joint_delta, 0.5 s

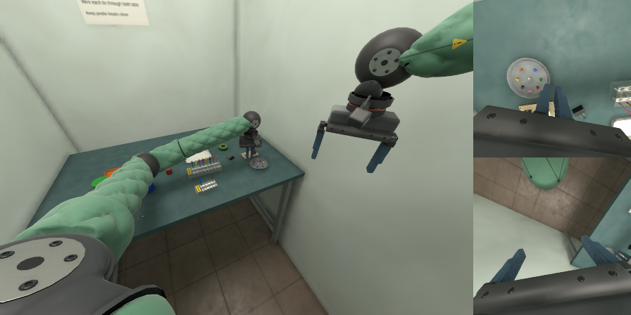R joints 141 31 -121 126 -53 68 -104, 541 -40 1151, 0 0 -100, 0 100 0, 110. L joints 59 45 -54 96 69 -104 71, 822 307 867, -1 0 -100, -49 87 0, 11. Torso joints 617. Camera 141 42 1392, 72 36 -59, 45 -89 0

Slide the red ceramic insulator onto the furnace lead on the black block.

R500500500501500500501500 L501459485438467523484500
